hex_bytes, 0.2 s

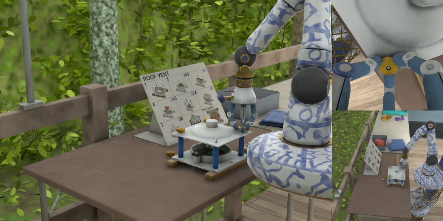R 269 530 1640, 1 100 0, 13 0 99, 21, tips 0 -18 147, 19 6 146, -14 11 146. Base. Camera 665, 0 27 96, 100 0 0

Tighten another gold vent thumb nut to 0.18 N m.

8078097F880580FC0FF4E8008008007E97FB7F3800800800800800800
